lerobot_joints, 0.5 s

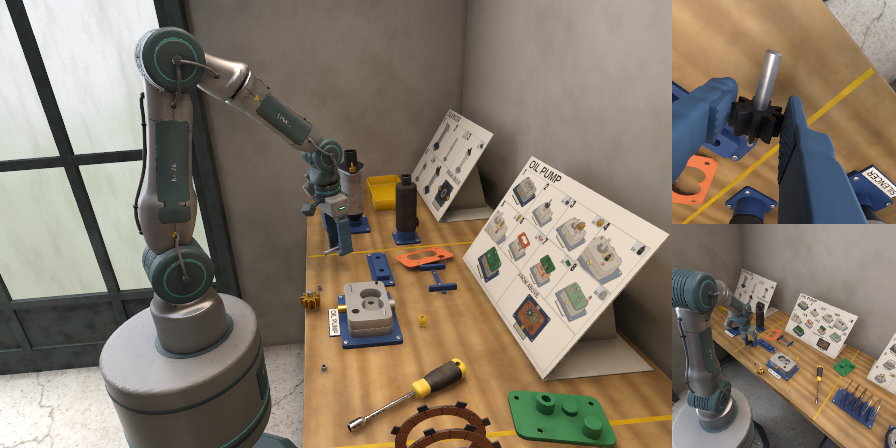R joints -21 5 129 -1 42 4, 395 139 58, 7 2 -100, -31 95 0, 41. Torso joints 32. Base. Camera 236 -830 569, 15 90 -42, 98 -20 -7
{"j1.pos": -21.1, "j2.pos": 4.9, "j3.pos": 129.2, "j4.pos": -0.7, "j5.pos": 41.7, "j6.pos": 3.7, "grip.pos": 45, "t1.pos": 31.7, "forward.pos": 0.0, "left.pos": 0.0, "turn_left.pos": 0.0}

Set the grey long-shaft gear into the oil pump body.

{"j1.pos": -29.3, "j2.pos": 14.4, "j3.pos": 114.4, "j4.pos": -10.6, "j5.pos": 74.7, "j6.pos": -19.2, "grip.pos": 2, "t1.pos": 31.8, "forward.pos": 0.0, "left.pos": -0.1, "turn_left.pos": 0.0}
